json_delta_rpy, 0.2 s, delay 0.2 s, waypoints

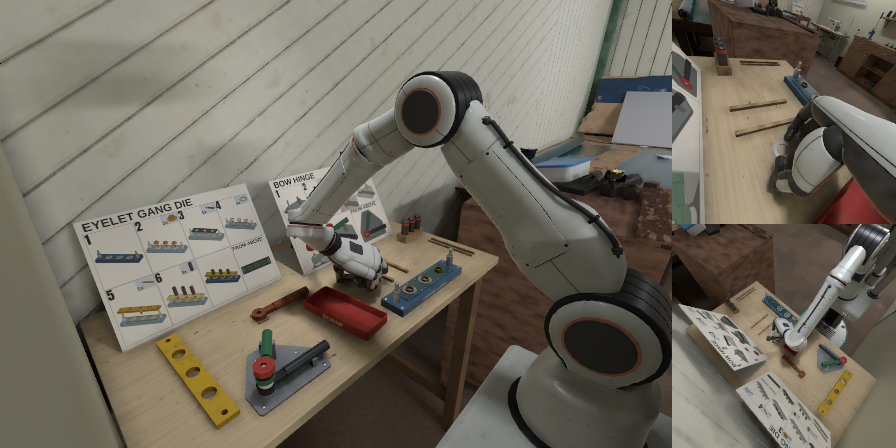R 613 -157 -2, 24 -25 -94, -70 -71 1, 17, tips 25 40 154, 24 94 156, 9 62 105, -14 57 93, -30 55 85. Base. Camera 52 484 546, 66 -64 -39, -71 -71 -2

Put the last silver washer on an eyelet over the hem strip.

{"arm": {"position": {"x": -0.7, "y": -0.4, "z": -1.1}, "rotation": {"roll": 0.2, "pitch": 0.0, "yaw": -0.1}, "thumb": {"thumb_x": -0.5, "thumb_y": 0.5, "thumb_z": 0.1}, "index": {"index_x": 0.0, "index_y": -3.1, "index_z": -0.1}, "middle": {"middle_x": 0.0, "middle_y": 0.0, "middle_z": -0.9}, "ring": {"ring_x": 0.0, "ring_y": -0.1, "ring_z": -0.4}, "little": {"little_x": -0.5, "little_y": 1.2, "little_z": -1.4}}, "base": {"forward": 0.0, "left": 0.5, "turn_left": 0.0}}
